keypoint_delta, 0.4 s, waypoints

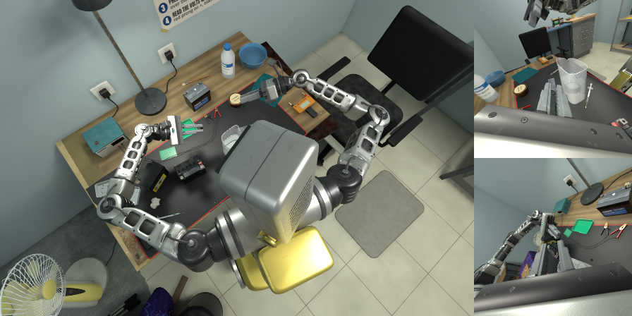R 26 727 496, -93 32 -18, 7 63 77, 20. L -149 835 431, 93 28 25, 12 42 -90, 9. Base. Camera 1019, 0 94 34, 100 0 0

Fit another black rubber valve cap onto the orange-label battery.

R477521516504418479485432462 L538481489505403538493401522 B500500500
